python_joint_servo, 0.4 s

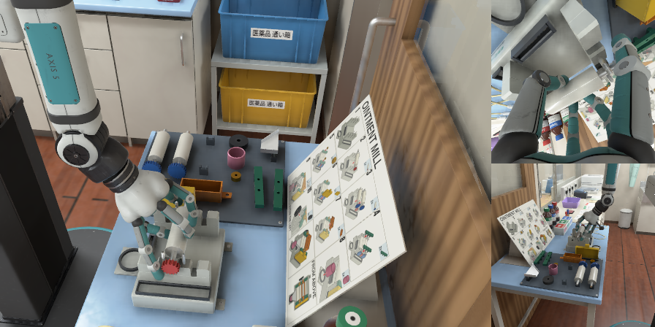R joints 47 59 117 -52 -33 6, 471 -280 110, 58 1 -82, 82 0 58, 33, tips 0 -25 147, 89 -29 145, 14 20 146, -14 20 145, -89 -29 145. Torso joints 929. Base. Camera 617 -831 776, -4 75 -66, 100 8 4
arm.servo_j([0.817, 1.031, 2.048, -0.901, -0.579, 0.099])
arm.gripper.move(0.033)
arm.move_thumb(0.000, -0.025, 0.147)
arm.move_index(0.089, -0.029, 0.145)
arm.move_middle(0.014, 0.020, 0.146)
arm.move_ring(-0.014, 0.020, 0.145)
arm.move_little(-0.089, -0.029, 0.145)
torso.move(0.929)
base.move(0.000, 0.000, 0.000)

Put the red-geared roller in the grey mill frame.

arm.servo_j([0.815, 1.098, 2.005, -0.875, -0.592, 0.068])
arm.gripper.move(0.018)
arm.move_thumb(0.000, 0.003, 0.130)
arm.move_index(0.089, -0.028, 0.145)
arm.move_middle(0.008, -0.003, 0.134)
arm.move_ring(-0.009, -0.001, 0.134)
